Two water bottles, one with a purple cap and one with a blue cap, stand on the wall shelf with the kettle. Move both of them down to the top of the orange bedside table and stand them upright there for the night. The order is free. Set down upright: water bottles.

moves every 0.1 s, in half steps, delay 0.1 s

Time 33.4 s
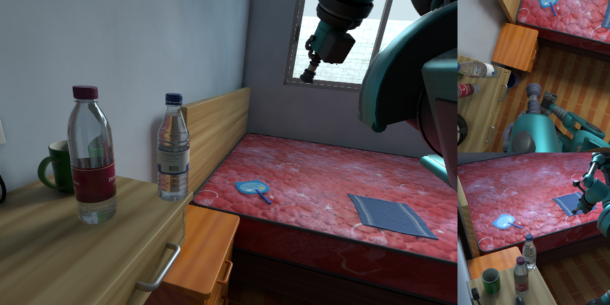C519 R534503357490585552597497523040e595460374

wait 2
R500500503497502502500
R497500507495504506500
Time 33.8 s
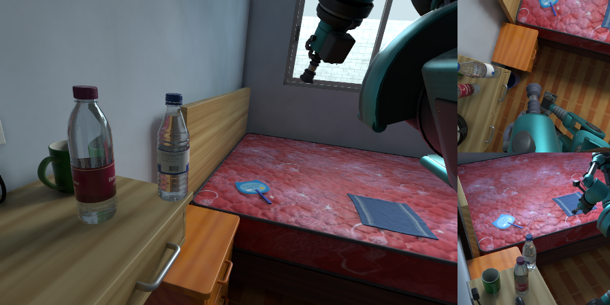C519 R534503357490585552597497523040e595460374

R494500512491504509500e513524511
R492500516487506512500e515532514
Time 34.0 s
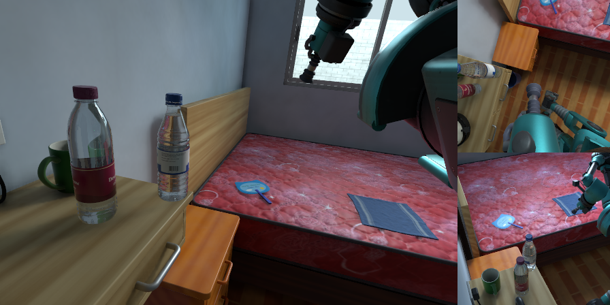C519 R534503358488586550598501521040e597463376

R490500520483508515500e515544521
R485502523480508517500e512554523
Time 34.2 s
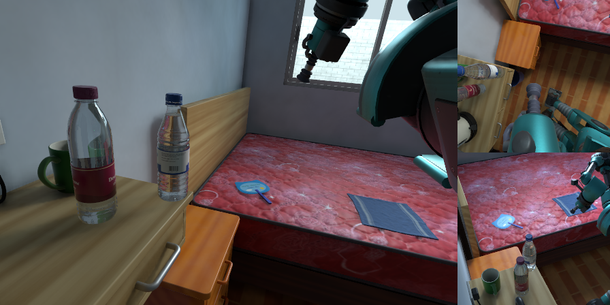C519 R533503359486588546598505520040e598465377

R480506524478508518500
R476508525476506518500e499566530
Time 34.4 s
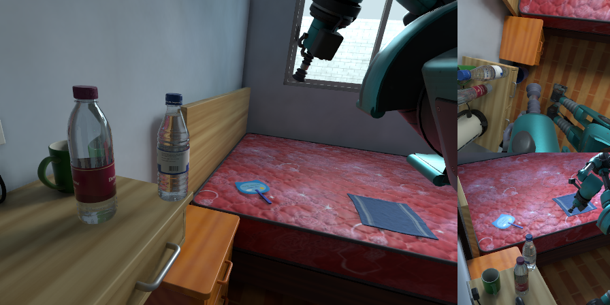C519 R531503362480590538598515515040e599474381

R468510523474504519500e490572534
R461510521476500518500e477570534
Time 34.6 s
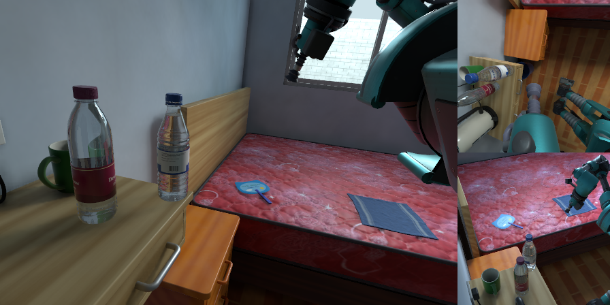C519 R528504365475592529597523511040e598482385

R454512518476498515500e465566533
R446512514479496512500e453562534
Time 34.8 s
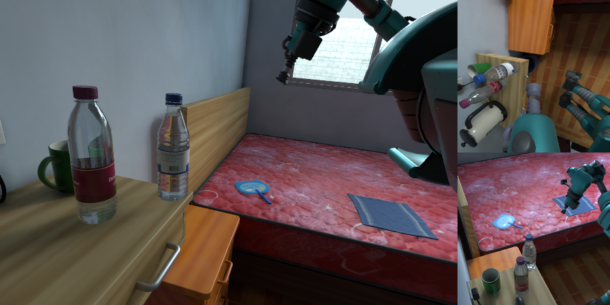C519 R524505367470593522595529509040e597486386

R440510506483492510500e441550531
R434506498487490509500e434536528
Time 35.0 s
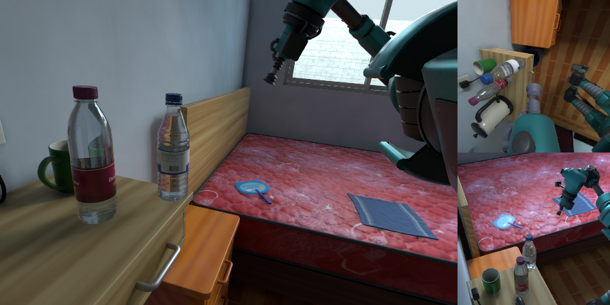C519 R518506368465593514594534508040e592493390

R431502493492490506500
R431498490495488504500e425510515
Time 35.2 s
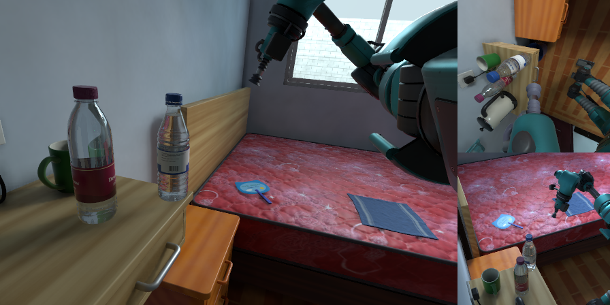C519 R511507368461592507592538509040e584497393

R432496488501488502500
R436492487508490501500
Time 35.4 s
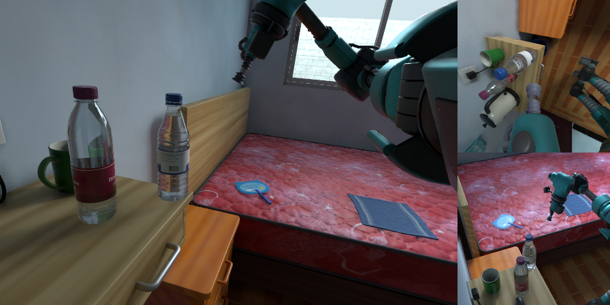C519 R502506367460592503591539514040e570499396

R441486486510492500500
R449484488513494501500
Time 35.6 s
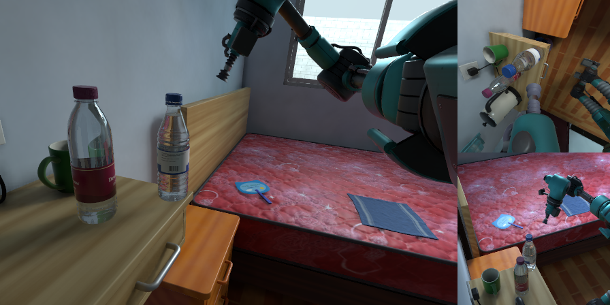C519 R495505365460591505590539519040e560500396

R456484490514496499500
R464482494516498498500
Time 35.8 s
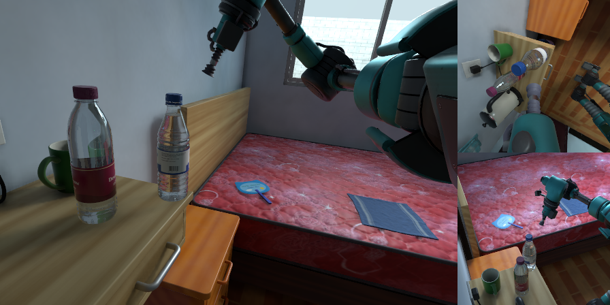C519 R489504364460591509590537523040e553500395

R470482497516498498500
R477484499514500499500
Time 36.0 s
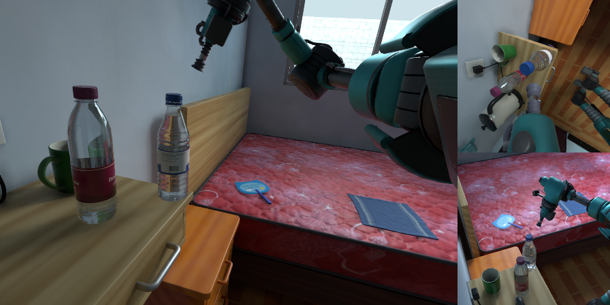C519 R486502364461591513590536525040e549500394

R483488500510500500500
R488492501506500501500
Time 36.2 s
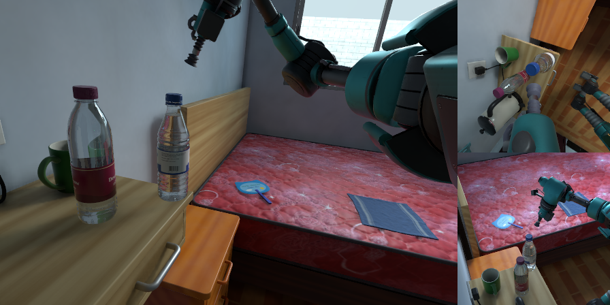C519 R483500364461590518590533527040e544498393

R496496501
R500498500503500500500
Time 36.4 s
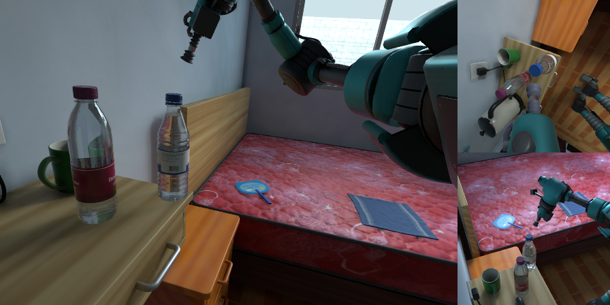C519 R482499364461590520590533528040e543498393

hold
hold
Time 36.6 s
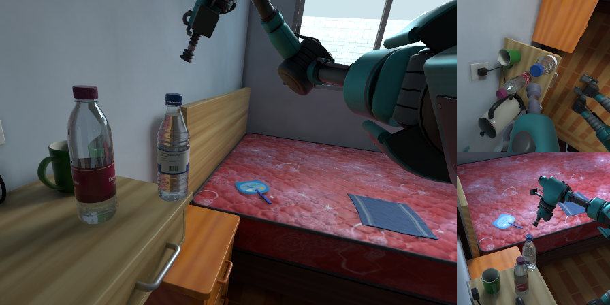C519 R482499364461590520590533528040e543498393

R495508504496500495460
R491516504493500487500e493496497
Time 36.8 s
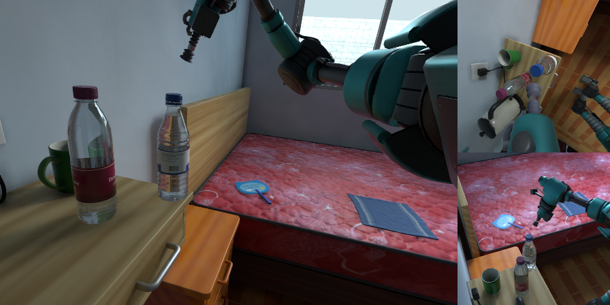C519 R482499364461590521590533528040e543498393

R487522507490500480500e490492497
R487522507487500475500e488492497
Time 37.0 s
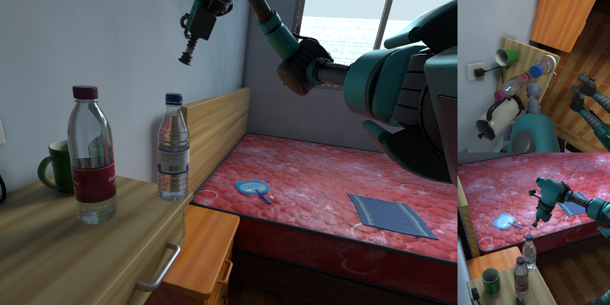C519 R480501364467593518592528527000e542497392

R487524507484500472500e480490492
R485526506483500470500e477492492
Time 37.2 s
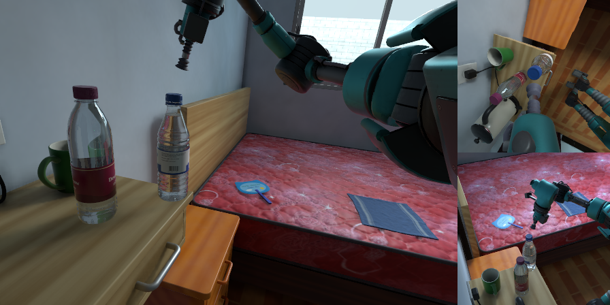C519 R479504365477596512595520526000e540496391

R486528508483500470500e480496492
R487532507486500473500e480496492
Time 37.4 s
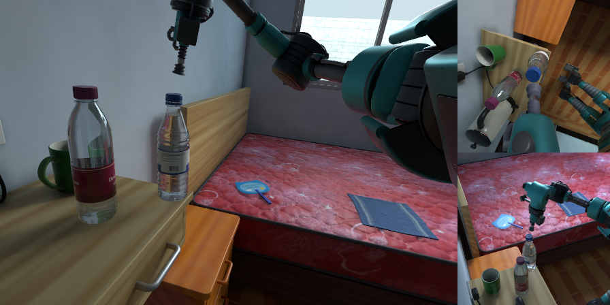C519 R477507366488599506596510525000e537495390

R492534503492500481500e493496497
R496534501496500491500e500498500
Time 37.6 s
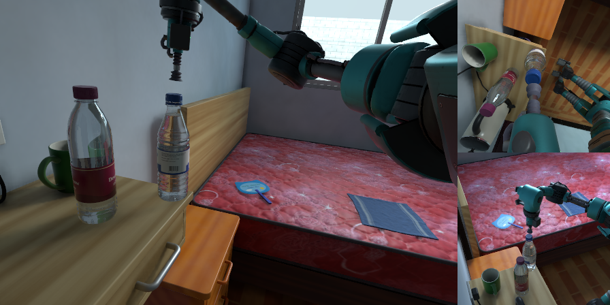C519 R476511367498600501597502524000e536495390

R498524501e504498502
R500516500e507500503
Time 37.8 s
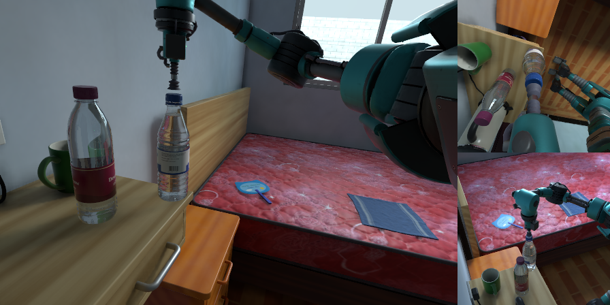C519 R476513367500600500597500524000e536495390

Re504496502
R500506500
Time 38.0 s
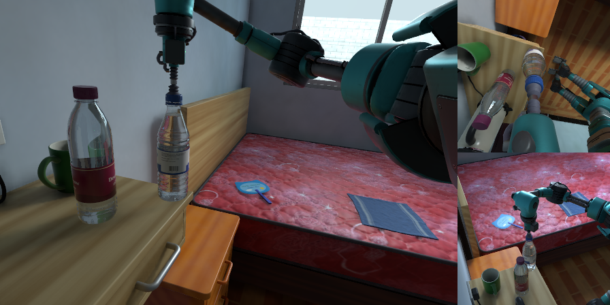C519 R476515367500600500597500524000e537494390

hold
hold
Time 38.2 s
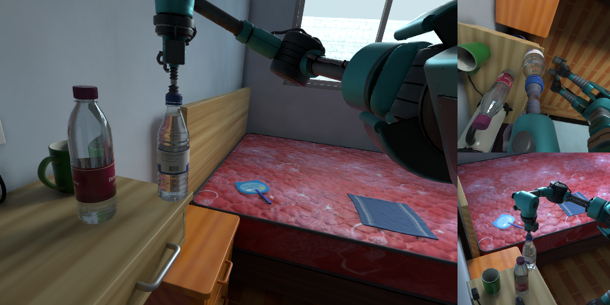C519 R476515367500600500597500524000e537494390

R500494500
R501482502
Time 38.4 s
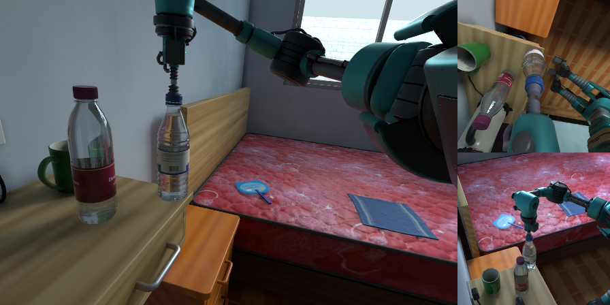C519 R476515367500600500597500524000e537494390

R503462508e505474496
R507452520e510460497
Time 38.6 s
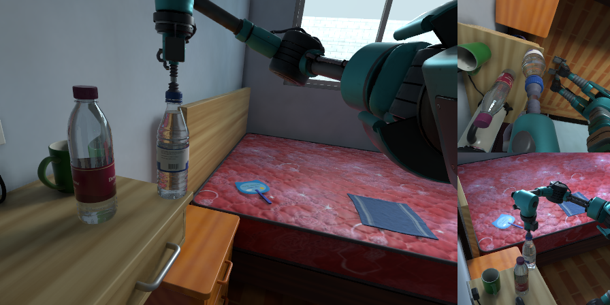C519 R476513367500600500597500524000e537494390

R512458543e524466502
R519472568e535478507
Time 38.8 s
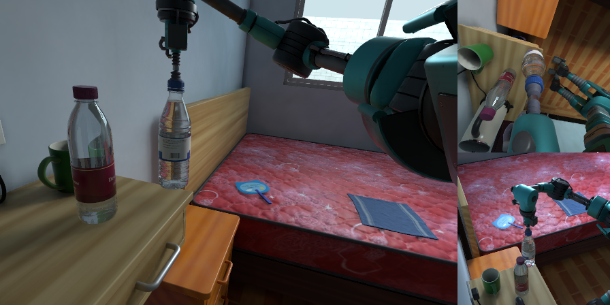C519 R477507372500600500597500524000e539488390

R525484588e543478508
R526496597e541492509
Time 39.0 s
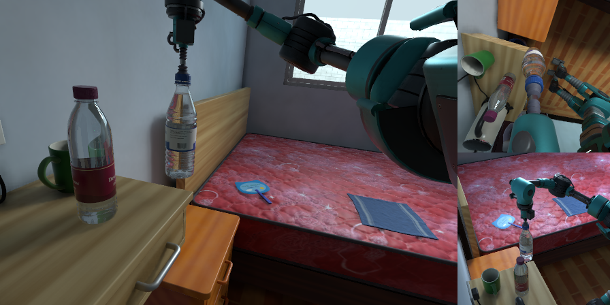C519 R480505381500600500597500524000e544486391

R527508599e534506510
R527520599
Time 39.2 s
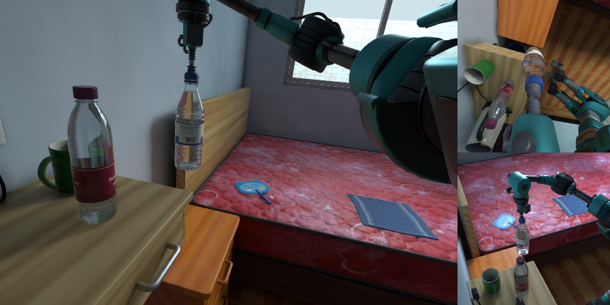C519 R482506393500600499597500524000e548486392

R526532594
R526546587
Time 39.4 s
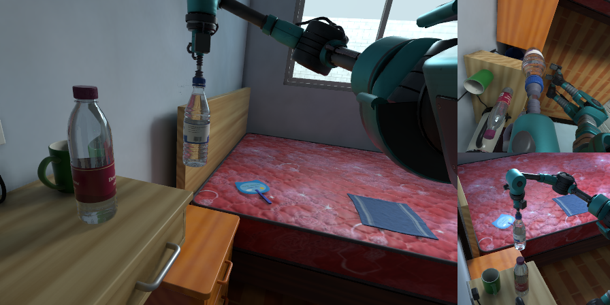C519 R485510403500600499597500524000e550488393

R522560578
R518572569
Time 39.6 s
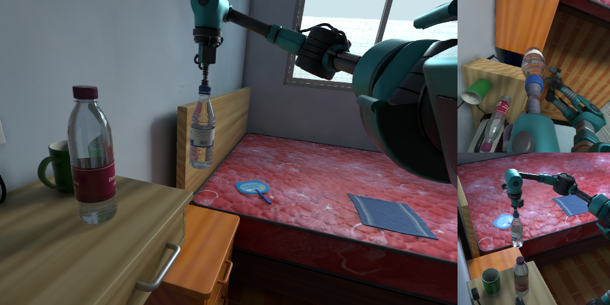C519 R487515410500600500597500524000e552490394

R517582557
R514588547
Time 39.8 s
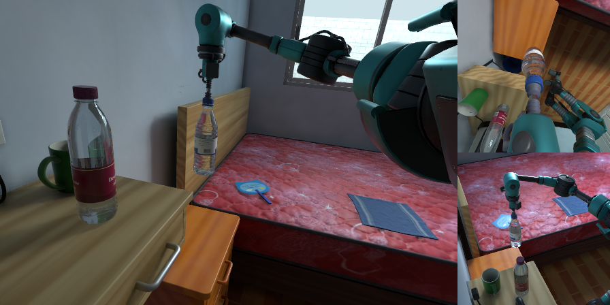C519 R490527419500600500597500524000e554494395

R511592539
R508596531
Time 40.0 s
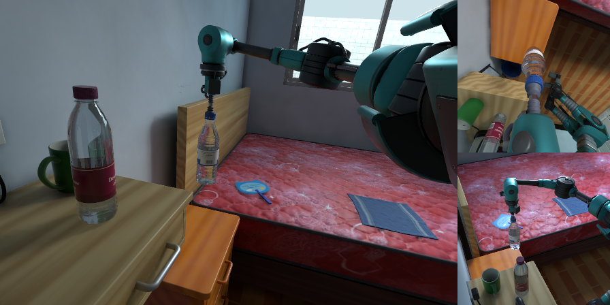C519 R491537423500600500597500524000e555498395

R507598527
R508598524
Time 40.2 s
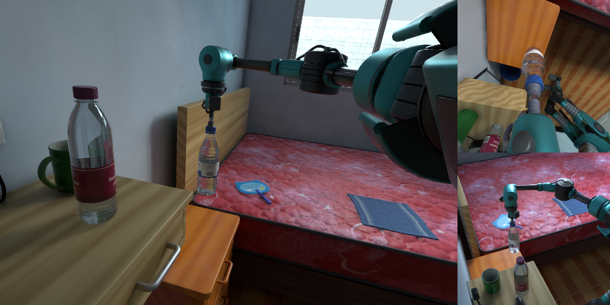C519 R492549427500600500597500524000e554501395

R505598521
R505598516
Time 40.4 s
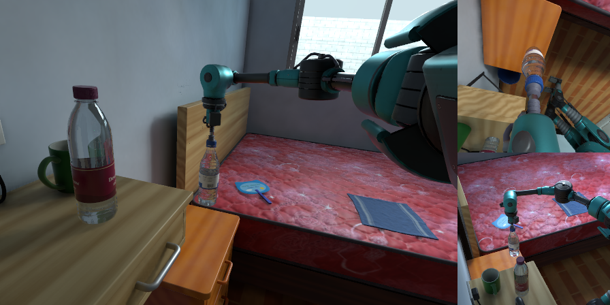C519 R492560429500600500597500524000e553505395

R504600512
R503598510
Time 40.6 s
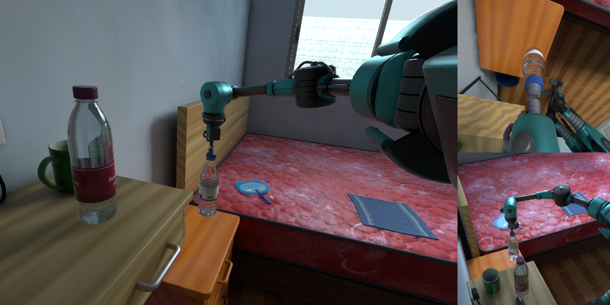C519 R493572431500600500597500524000e550509394

R502590506
R500578503
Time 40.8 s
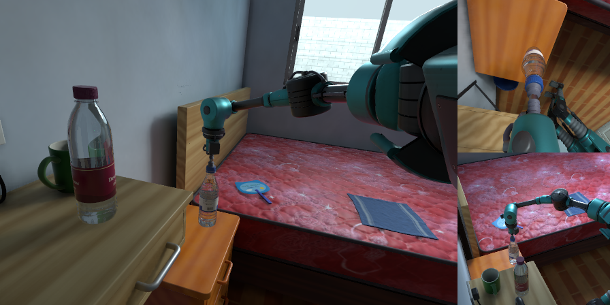C519 R493583432500600500597500524000e547514393

R501562502
R500550500
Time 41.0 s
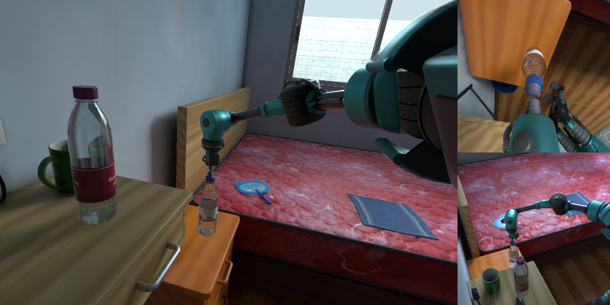C519 R493589432500600500597500524000e545517392

R500536500
R500524500
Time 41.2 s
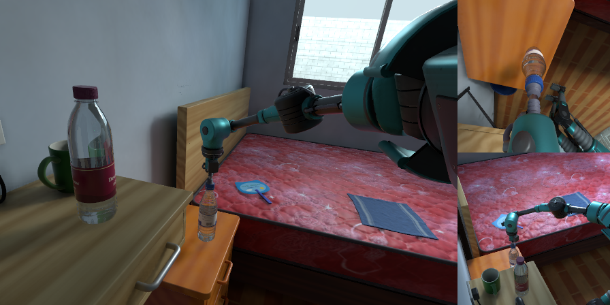C519 R493595432500600500597500524000e542522390

R500514500
R500508500
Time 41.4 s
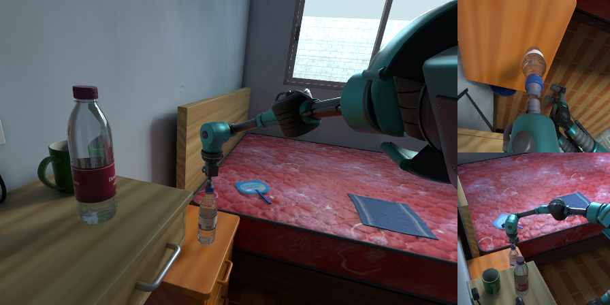C519 R493597432500600500597500524000e542523389

hold
hold
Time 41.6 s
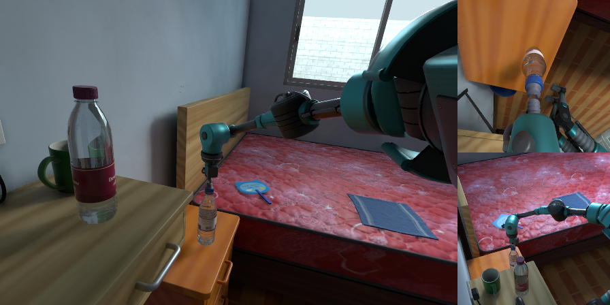C519 R493597432500600500597500524000e541524389

hold
R502504499500500500530
hold
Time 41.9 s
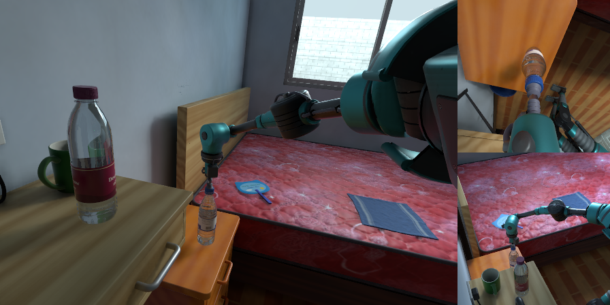C519 R493597432500600500597500524000e541524389

hold
R501504502
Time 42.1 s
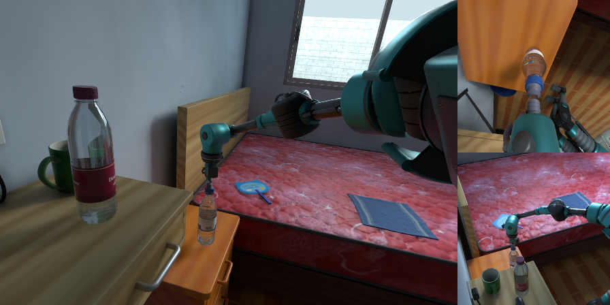C519 R493597432500600500597500524040e541524389

hold
hold
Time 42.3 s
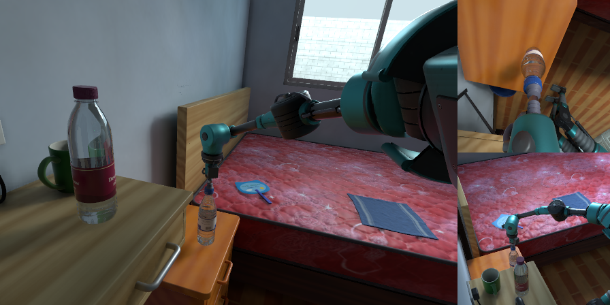C519 R493598432500600500597500524040e541524389

hold
hold
R500488500
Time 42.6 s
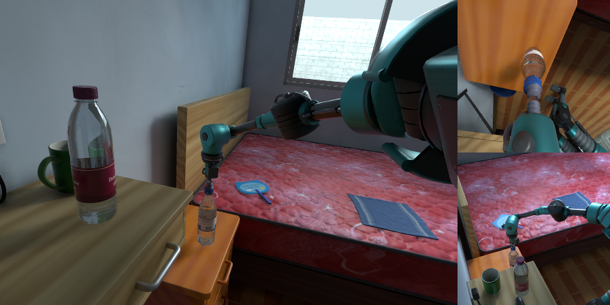C519 R493598432500600500597500524040e541524389

R500470500
R502452499503500500500
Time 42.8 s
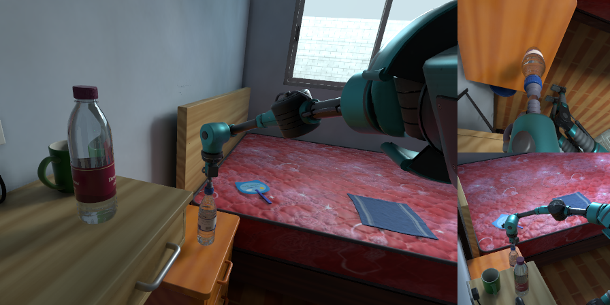C519 R493595432500600500597500524040e543522390

R499436496505500504500
R499416491510500510500e555436525
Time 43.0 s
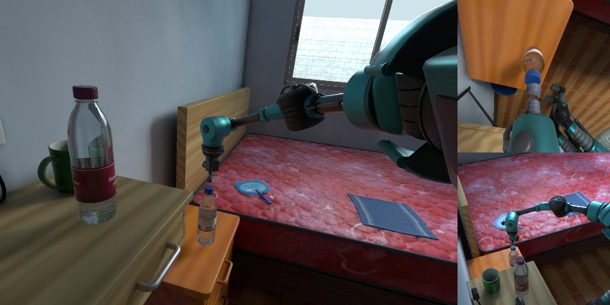C519 R493588431498600502597501524040e547517392

R497402485515500514500e567436521
R496398478517500517500
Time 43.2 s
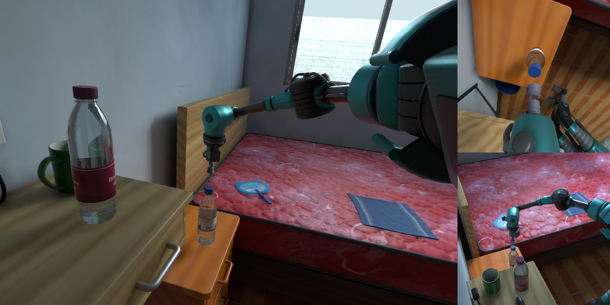C519 R493577430493599508597505525040e555509395

R496398474520500518500
R495400469521500519500
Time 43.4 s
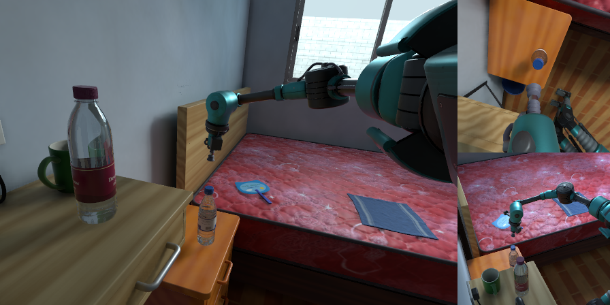C519 R493568428488598514596509525040e559507395

R493400466521500519500
R493400466520500518500
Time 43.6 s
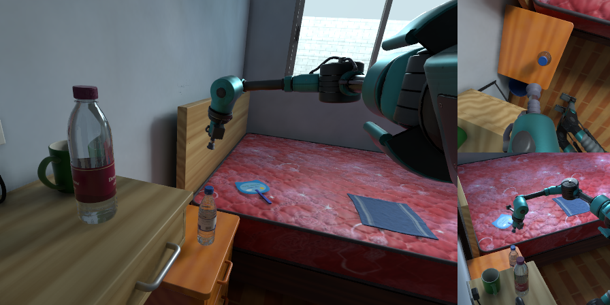C519 R492557424480595522596514526040e566504396

R493400466517500517500
R491402464513500515500
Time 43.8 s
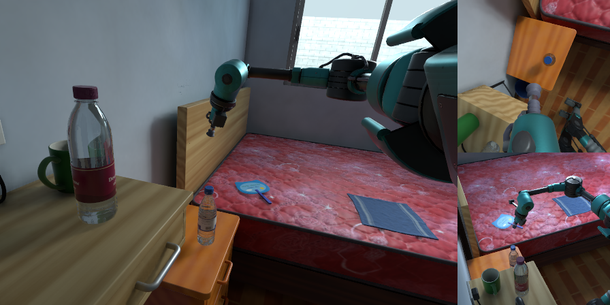C519 R491543420472591531594520527040e573501395

R489404461509498509500
R486406456502498506500
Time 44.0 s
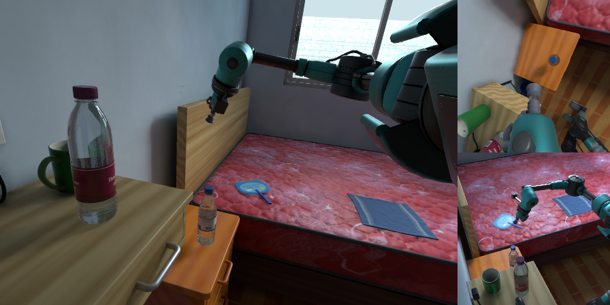C519 R490535416469589534593522528040e574501395

R482408451495498504500
R477414445492498503500
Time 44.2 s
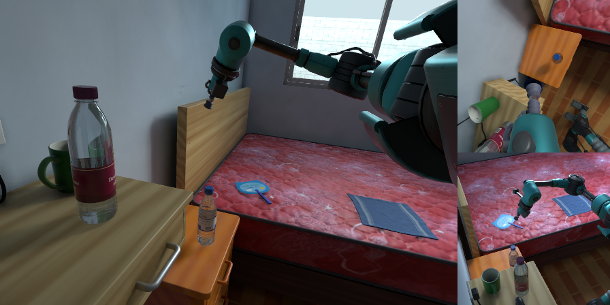C519 R489524411467588534593524528040e573500395

R474420440492498503500
R469426433491498504500
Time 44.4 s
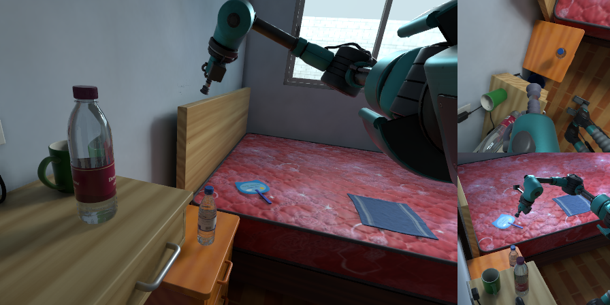C519 R485513403465589530592527529040e567497396

R464434427491498504500e452468495
R460446421489498505500e448464493
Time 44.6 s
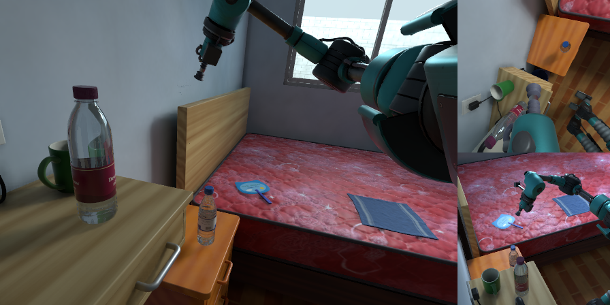C519 R482505395463589527591529528040e561493395

R456454416490498507500e443466489
R452468414489496505500
